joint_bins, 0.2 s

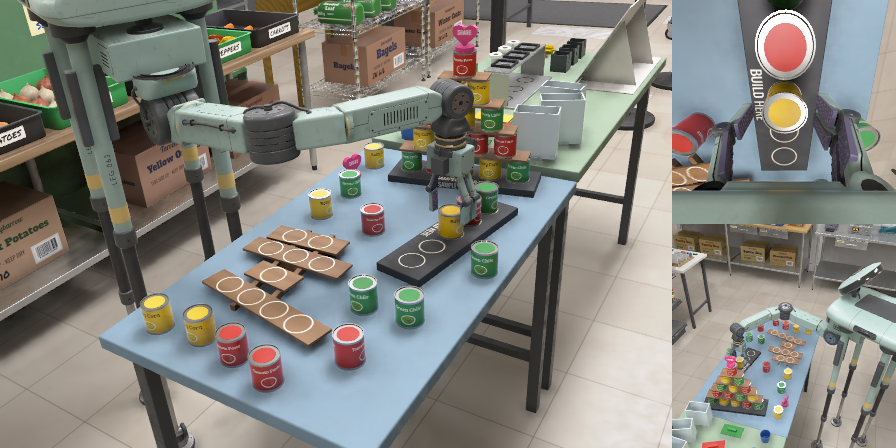R joints -5 97 -92 78 -83 89 -21, 656 423 78, 0 0 -100, 97 24 0, 76. Torso joints 606. Base. Camera 1637 -418 769, -76 43 -48, 53 84 -8

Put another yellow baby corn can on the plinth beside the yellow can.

137 135 134 137 134 134 131 162 128 128 128 128
